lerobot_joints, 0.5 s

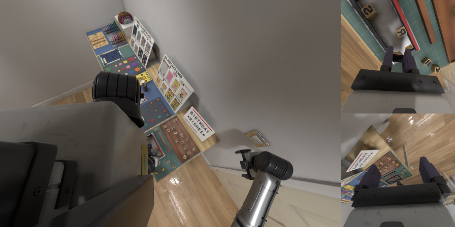R joints 48 6 -56 84 43 -107 58, 517 8 1169, 0 0 -100, 0 -100 0, 94. L joints -19 17 -67 99 -25 -97 -33, 44 94 893, 11 40 -91, 97 -25 0, 25. Torso joints 732. Base. Head 85 68. Camera 165 57 1776, 3 37 -93, 100 -9 0
{"right_j1.pos": 47.7, "right_j2.pos": 6.3, "right_j3.pos": -56.0, "right_j4.pos": 84.5, "right_j5.pos": 43.1, "right_j6.pos": -106.6, "right_j7.pos": 57.7, "right_grip.pos": 100, "left_j1.pos": -19.2, "left_j2.pos": 17.1, "left_j3.pos": -67.3, "left_j4.pos": 98.5, "left_j5.pos": -25.3, "left_j6.pos": -96.5, "left_j7.pos": -32.8, "left_grip.pos": 26, "t1.pos": 731.8, "forward.pos": 0.0, "left.pos": 0.0, "turn_left.pos": 0.0, "pan.pos": 85.0, "tilt.pos": 67.9}

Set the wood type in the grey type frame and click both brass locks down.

{"right_j1.pos": 47.8, "right_j2.pos": 6.3, "right_j3.pos": -56.0, "right_j4.pos": 84.5, "right_j5.pos": 43.1, "right_j6.pos": -106.7, "right_j7.pos": 57.7, "right_grip.pos": 100, "left_j1.pos": -25.2, "left_j2.pos": 10.7, "left_j3.pos": -51.4, "left_j4.pos": 97.6, "left_j5.pos": -18.6, "left_j6.pos": -98.5, "left_j7.pos": -11.1, "left_grip.pos": 20, "t1.pos": 731.4, "forward.pos": -0.1, "left.pos": 0.2, "turn_left.pos": 0.0, "pan.pos": 85.0, "tilt.pos": 67.9}
